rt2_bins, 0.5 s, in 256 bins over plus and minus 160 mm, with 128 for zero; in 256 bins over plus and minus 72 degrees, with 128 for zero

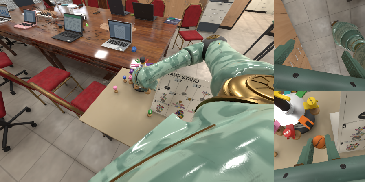R 376 -330 964, 27 -46 -85, -86 -51 0, 26. L 170 503 1313, 0 0 -100, 0 -100 0, 110. Base. Head -37 53. Camera 108 -44 1420, 49 -36 -79, -60 -80 0

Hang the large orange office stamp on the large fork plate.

0 150 107 97 128 128 144 218 128 128 128 128 128 128 0 128 128 128 128 128
